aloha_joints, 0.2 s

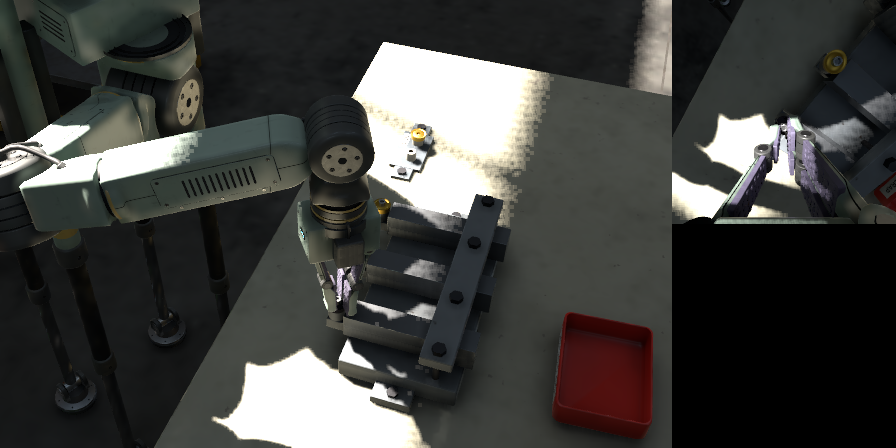R joints 66 105 -72 111 -69 101 -101, 649 -52 89, 0 0 -100, 48 88 0, 8. Torso joints 583. Base. Camera 1134 -553 895, -50 51 -70, 72 70 0
[1.147, 1.834, -1.252, 1.945, -1.203, 1.758, -1.766, 0.06, 0.583, 0.000, 0.000, 0.000]

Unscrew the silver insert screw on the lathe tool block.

[1.136, 1.823, -1.249, 1.941, -1.212, 1.767, -2.274, 0.00, 0.583, 0.000, 0.000, 0.000]
